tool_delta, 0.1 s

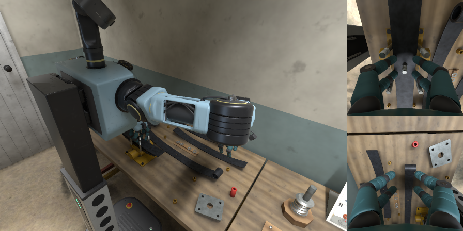R 252 532 585, 0 100 0, -66 0 -75, 38, tips 19 -27 131, 19 27 131, -19 27 131, -19 -27 131. L -172 626 762, 0 100 0, 66 0 75, 30, tips 19 22 131, 19 -24 131, -19 -24 131, -19 23 131. Base. Camera 740, 1 52 85, 100 -2 0

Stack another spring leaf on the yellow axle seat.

R500500500500500500499t500500500i500500500m500500500r500500500 L501500507500500500485t500471486i500542476m500541477r500458476 B500500500
